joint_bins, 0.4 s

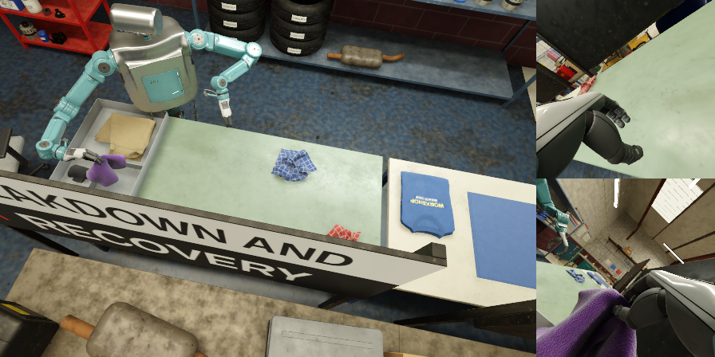R joints 20 56 9 75 127 -78 -74, 479 -414 258, 37 57 -73, 40 62 68, 0, tips 24 44 122, 23 61 127, 5 55 125. L joints 46 68 -60 139 32 -77 69, 393 251 144, 0 0 -100, -100 1 0, 46, tips 15 -16 124, 21 -77 125, 4 -77 125. Torso joints 356. Base. Camera 1477 -52 1585, -40 23 -89, 41 91 5

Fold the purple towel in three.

118 133 120 176 118 157 156 0 128 128 128 128 128 128 128 128 128 128 128 128 128 128 128 128 123 128 128 128 128 128 128 128 128 128 128 128 128 128
